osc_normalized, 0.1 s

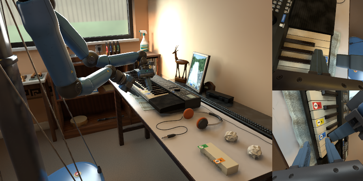R 522 84 76, 75 0 -66, 66 0 75, 40. L 594 82 84, 0 -57 -82, -100 0 0, 0. Base. Camera 160 -921 462, 30 89 -33, 94 -34 -5

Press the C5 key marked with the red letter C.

[-0.006, -0.068, 0.056, 0.003, 0.045, 0.000, 0.15, -0.011, 0.072, 0.004, 0.000, 0.000, 0.000, 1.00, 0.000, 0.000, 0.000]
